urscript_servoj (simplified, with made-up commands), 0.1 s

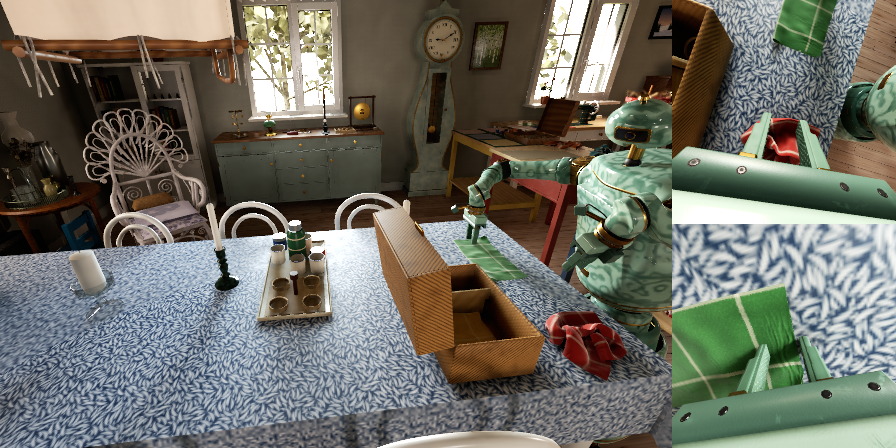R joints 93 44 -87 109 112 -102 83, 507 -185 13, 0 4 -100, 23 -97 -4, 40. L joints 116 92 -77 141 143 -96 12, 367 277 196, 16 -39 -91, -93 -38 0, 34. Torso joints 181. Base. Camera 857 1073 683, 16 -88 -44, -99 -17 -3
right: servoj([1.6220, 0.7762, -1.5205, 1.8971, 1.9528, -1.7866, 1.4492])
right: rq_move(162)
left: servoj([2.0217, 1.6082, -1.3496, 2.4556, 2.5042, -1.6768, 0.2104])
left: rq_move(177)
set_torso([0.181])
set_base([0.000, 0.000, 0.0000])

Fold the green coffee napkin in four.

right: servoj([1.6172, 0.7783, -1.5199, 1.9000, 1.9453, -1.7817, 1.4477])
right: rq_move(176)
